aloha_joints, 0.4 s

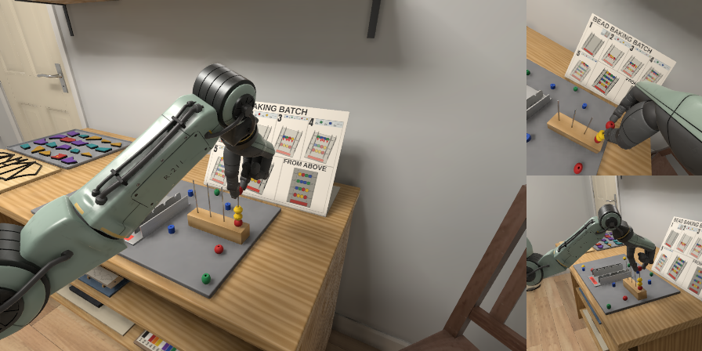R joints 35 16 108 22 -93 -14, 583 -222 912, 3 17 -98, 99 -17 0, 5, tips 20 38 149, 21 72 150, 9 53 82, -13 50 72. Torso joints 636. Base. Camera 90 -430 1208, 85 27 -45, 30 -95 1
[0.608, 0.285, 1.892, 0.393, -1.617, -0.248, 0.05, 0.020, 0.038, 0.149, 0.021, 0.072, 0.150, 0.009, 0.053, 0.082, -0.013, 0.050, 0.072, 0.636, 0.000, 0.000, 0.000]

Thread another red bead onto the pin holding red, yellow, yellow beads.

[0.610, 0.248, 1.849, 0.393, -1.544, -0.280, 0.06, 0.020, 0.037, 0.149, 0.021, 0.074, 0.150, 0.009, 0.053, 0.082, -0.013, 0.050, 0.072, 0.636, 0.000, 0.000, 0.000]
